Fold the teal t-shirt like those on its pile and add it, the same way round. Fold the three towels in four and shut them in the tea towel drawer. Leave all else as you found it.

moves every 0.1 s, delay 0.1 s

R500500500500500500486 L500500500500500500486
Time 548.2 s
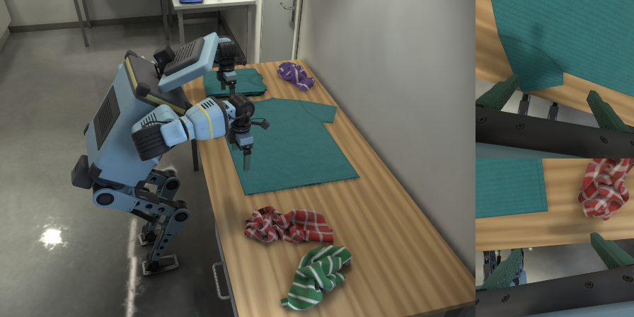C540 R504729519500600500534500406110e436685486 L492736638500600499535499406110e463711703

R501511504500501500500 L493509500500501500500e496497507
R503528510500502500476 L483524501500502500472e490494517
R505540514500503500500 L476535502500503500500e485487521
R505543516500504500486 L474537502500504500485e488494518
R505542516500504500500 L474536501500504500500e494507514
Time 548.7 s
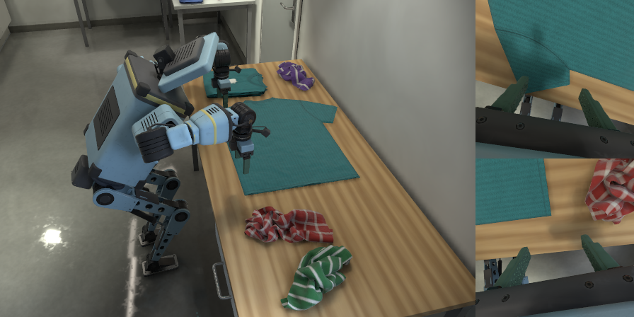C540 R506742524500600500531500405075e439687485 L484747639500600500531500405075e460708709

R505542515500503500485 L474537501500504501486e498516512
R505542515500503499500 L474537501500504501500
R505542515500504499486 L474536501500504500485
R505542515500504500500 L474537501500503500500
R505542516501504500500 L475536501500503500500
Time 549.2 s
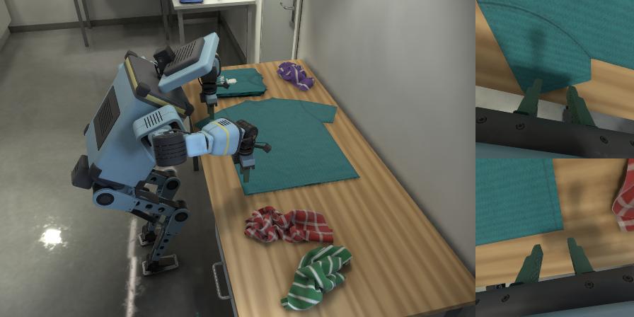C540 R509765532500600500524500403041e450691484 L470766640500600500524500403040e458715715

R503531512 L481526501500503500500
R502513505 L491512501
hold
hold
hold
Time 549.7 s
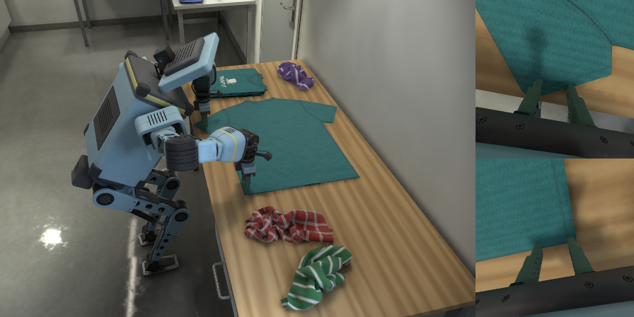C540 R510775536500600500521500402041e458696484 L463775640501600500521500402040e458721717

hold
R500506499 L500505501
R501512498 L501511503
R501515498 L501515504e498505504
R502514498 L501514504
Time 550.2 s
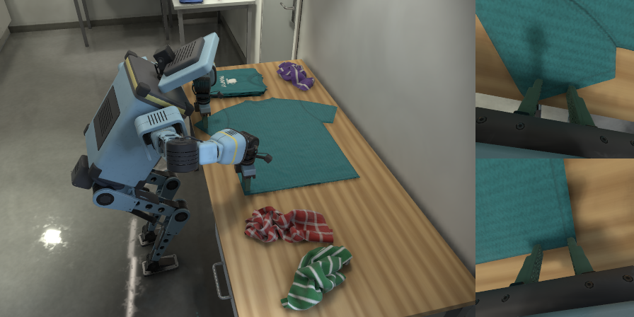C540 R511778535500600501521501402041e459697484 L464778641500600500521500402040e458723718

R501509499 L500508502
hold
L500500500
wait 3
R500501500
R500502500 L500502500
R500503500 L500503500
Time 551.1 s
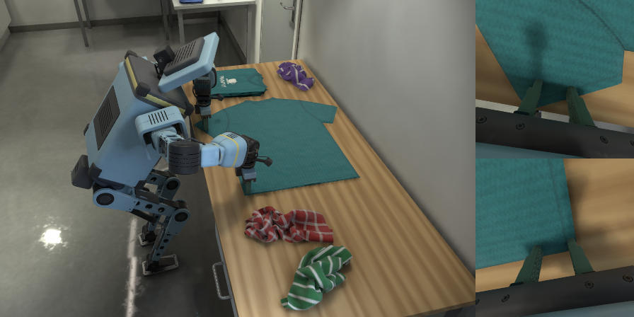C540 R511781535500600500521500402041e460698484 L464781642500600500521500402040e458724719

R500503500 L500503500
R500503500 L500502500
L500503500
L500503500
hold
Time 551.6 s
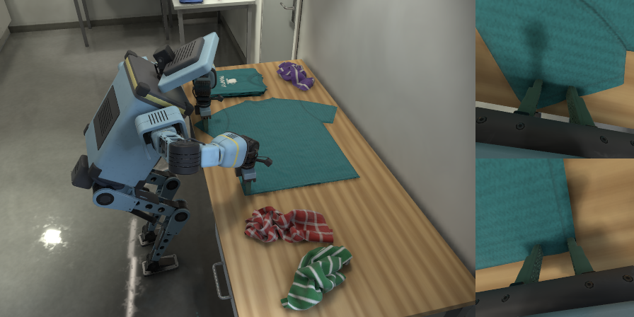C540 R511782535500600500521500402041e461698484 L464782642501600500521500402040e458725719

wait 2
L500503500
hold
R500503500500500500492 L500503500500500501493
hold
L500502501
hold
R500503500500500501496 L500503500501500500496
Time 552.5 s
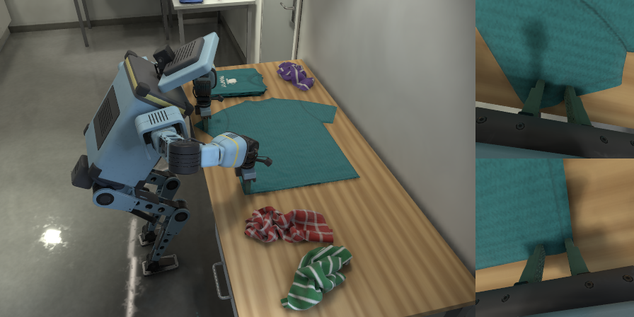C540 R511782535501600500521500402033e461698484 L464782642500600499521499402033e458725719

hold
hold
hold
R500503500500500500494 L500502501500500500494
hold
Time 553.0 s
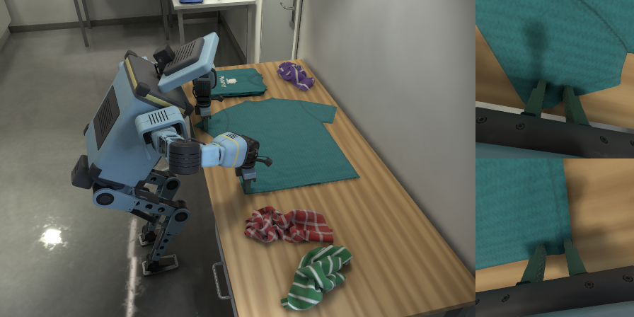C540 R511782535500600500521500402024e461698484 L464782641500600500521500402024e458725719

hold
L500503500
R499503500500500501495 L500503500500500501496
hold
hold
L500502501501500500500
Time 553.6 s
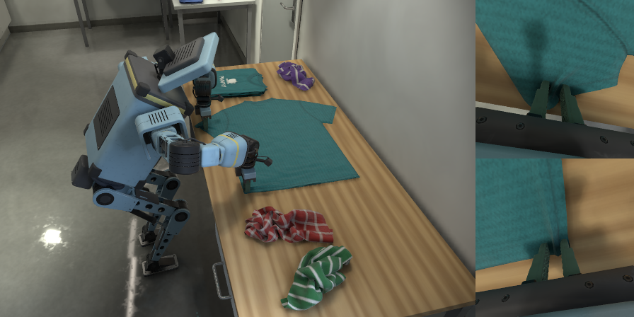C540 R511782535500600499522499402019e461698484 L464782641500600499521499402019e458725719

R500503500501501500494 L500503501501500500494
hold
R499503500500500501500
hold
R500503500500500501496 L500502500500500500496
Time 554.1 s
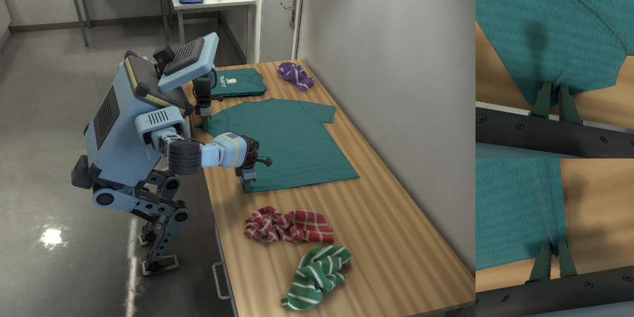C540 R511782535500600500521500402014e461698484 L464782642500600500521500402014e458725719

hold
hold
L500503501
R499503500500500500497 L500503501500500501497
hold
L500503500501500500503
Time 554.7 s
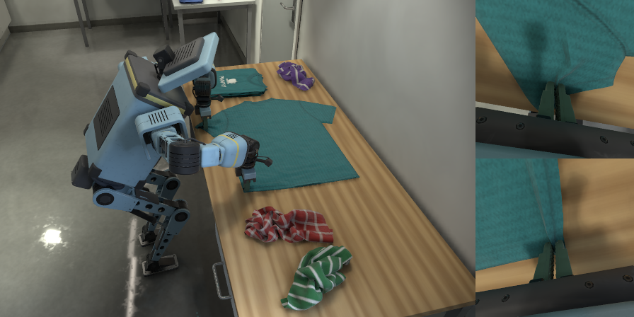C540 R511782535500600500521500402006e461698484 L464782642500600499521499402004e458725719

hold
R500503500 L500503500500500500495
R500503500500500501490
hold
L500502500
